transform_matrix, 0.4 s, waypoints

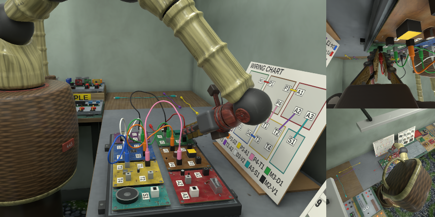R 582 73 876, -61 62 -49, -72 -70 2, 11. Base. Camera 711 -701 1160, -25 93 -26, 96 26 1
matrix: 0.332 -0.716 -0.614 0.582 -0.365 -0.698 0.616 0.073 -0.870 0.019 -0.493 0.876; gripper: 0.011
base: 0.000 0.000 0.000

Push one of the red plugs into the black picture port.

matrix: 0.336 -0.717 -0.610 0.582 -0.372 -0.697 0.613 0.073 -0.865 0.021 -0.501 0.866; gripper: 0.007
